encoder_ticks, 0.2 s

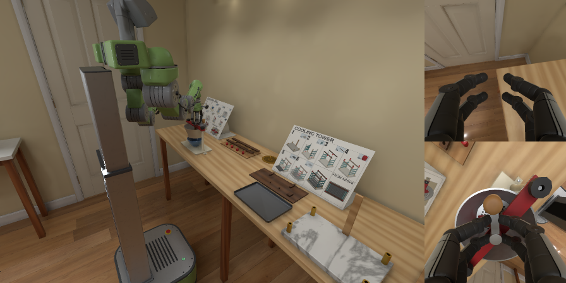R joints -49 53 19 33 131 132 -38, 485 262 195, 2 0 -100, -78 -63 -1, 7, tips 19 -12 145, 18 11 145, -18 15 145, -18 -15 145. L joints 60 -13 63 70 136 101 -104, 309 693 200, 11 61 -79, 98 -18 0, 25, tips 18 21 147, 18 -20 147, -18 -20 147, -18 20 147. Torso joints 735. Base. Camera -191 -956 668, 50 76 -41, 83 -55 1
1492,2654,2261,2423,3539,3548,1612,7,19,-12,145,18,11,145,-18,15,145,-18,-15,145,2725,1905,2760,2846,3600,3199,865,25,18,21,147,18,-20,147,-18,-20,147,-18,20,147,735,0,0,2048

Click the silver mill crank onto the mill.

1492,2658,2250,2418,3545,3540,1617,0,19,-4,141,18,-2,139,-18,2,140,-18,-2,140,2725,1909,2760,2843,3599,3200,865,25,19,21,147,18,-20,147,-18,-21,146,-18,20,147,734,0,0,2048
